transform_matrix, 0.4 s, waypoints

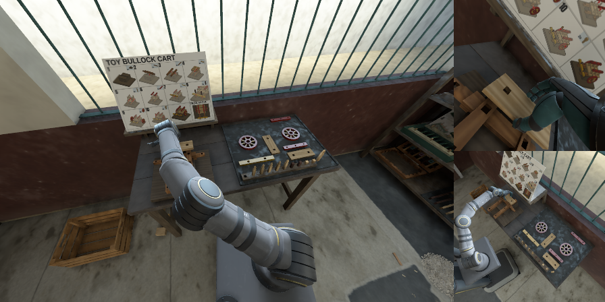R 522 387 903, 0 -2 -100, 98 20 -1, 47, tips 13 9 105, 18 69 106, 4 69 106. Base. Camera 17 158 1448, 65 -2 -76, -3 -100 0
matrix: -0.204 0.979 -0.001 0.522 0.979 0.204 -0.022 0.387 -0.022 -0.005 -1.000 0.903; gripper: 0.047; thumb: 0.013 0.009 0.105; index: 0.018 0.069 0.106; middle: 0.004 0.069 0.106
base: 0.000 0.000 0.000

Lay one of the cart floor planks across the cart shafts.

matrix: -0.206 0.979 0.002 0.530 0.978 0.206 -0.016 0.388 -0.016 -0.002 -1.000 0.898; gripper: 0.033; thumb: 0.014 0.024 0.103; index: 0.017 0.060 0.104; middle: 0.004 0.063 0.105
